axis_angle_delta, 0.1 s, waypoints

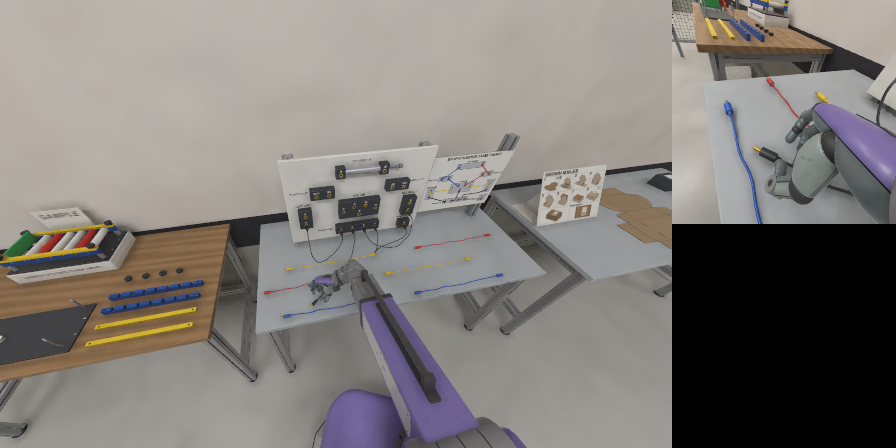R 476 367 24, -42 17 -89, 38 92 0, 11, tips 18 26 104, 17 69 105, 6 36 86, -8 32 78, -18 32 70. Base. Camera 36 190 920, 70 15 -70, 21 -98 0

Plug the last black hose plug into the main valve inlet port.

position: -1.4 0.7 -1.0; rotation: 0.34 0.39 -0.86 0.5; gripper: 1.2; thumb: 0.0 -0.1 0.0; index: 0.0 0.0 0.0; middle: 0.0 0.0 0.0; ring: 0.0 0.0 0.0; little: 0.0 0.0 0.0
base: 0.0 0.0 0.0
